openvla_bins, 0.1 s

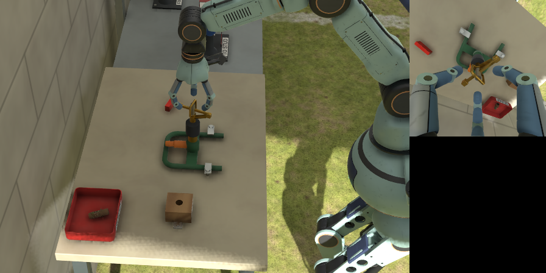R -34 -100 1893, -1 74 68, -7 67 -74, 63, tips 0 -40 147, 34 20 146, -34 20 146. Base. Camera 2265, 1 -73 -68

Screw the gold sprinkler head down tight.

128 128 128 129 100 100 114 128 128 128 128 128 128 128 128 128 128 128 128
